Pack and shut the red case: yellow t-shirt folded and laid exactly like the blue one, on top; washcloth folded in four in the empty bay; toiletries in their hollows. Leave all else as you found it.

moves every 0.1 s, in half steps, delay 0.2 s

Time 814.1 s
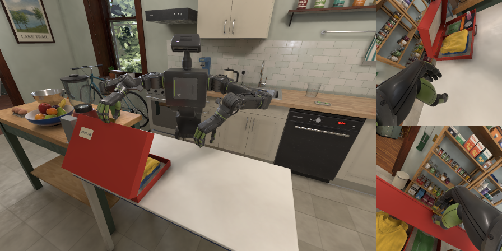C527 R410585437486594470459466415023t515528624i521565625m504565625r488566622l472568609e374567525 L525605425500600500597500523046t515484625i521423625m504422625r488422622l473421610e605569476

Rt500502500
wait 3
R502498501
Rt500501500
R500498500
hold
hold
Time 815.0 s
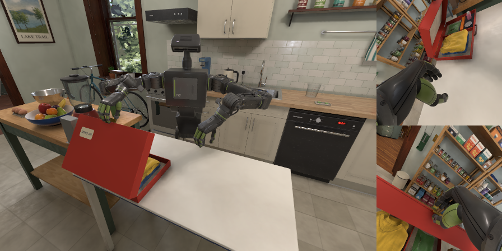C527 R411585438486594470459467415022t515528624i521565625m504565625r488566622l472568609e374567525 L525605425500600500597500523046t515484625i521423625m504422625r488422622l473421610e605569476

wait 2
R501498498 B499501500
R500498496 B497501499
R499498493500498500500 B496502498
R498498490 B495502498
R497498486 B493503497
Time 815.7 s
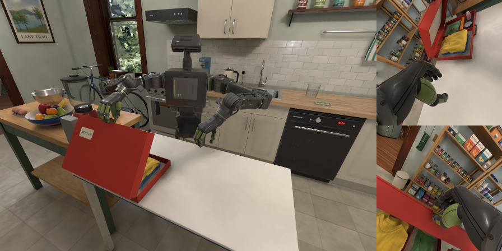C527 R411585437486594470459467415022t515528624i521565625m504565625r488566622l472568609e374567525 L525605425500600500597500523046t515484625i521423625m504422625r488422622l473421610e605569476

R497498481 B492503497
R497498481 B491504496
R496498479499498502500 B490504496
R495498476 B489505495
R494498473498498499500 B488505495
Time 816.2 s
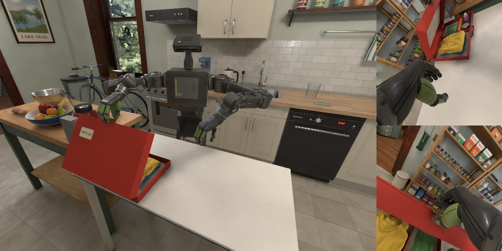C527 R411585438486594470459467415022t515528624i521565625m504565625r488566622l472568609e377568528 L526605429500600500598500522046t515484625i521423625m504422625r488422622l473421610e606569479

R493498471498498499500 B487506495
R493498471 B486506495
R494498469500498500500e508496482 B486506494
R493498466500496500500 B485506494
R493498466 B485507494
